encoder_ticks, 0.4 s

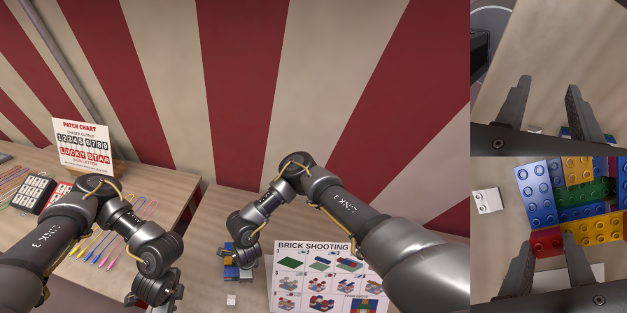R joints 76 -1 -127 111 -59 -26 -66, 312 -60 96, 0 0 -100, 100 -8 0, 30. L joints 72 16 -127 135 -71 -41 114, 248 180 131, 0 0 -100, 100 -8 0, 38. Torso joints 900. Base. Head -6 40. Camera 134 -8 825, 76 -8 -64, -10 -99 0
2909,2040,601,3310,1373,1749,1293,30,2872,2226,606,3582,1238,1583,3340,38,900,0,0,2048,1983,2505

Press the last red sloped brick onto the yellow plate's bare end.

2914,2038,601,3316,1372,1750,1299,45,2870,2218,607,3578,1236,1584,3325,46,900,0,0,2048,1983,2505
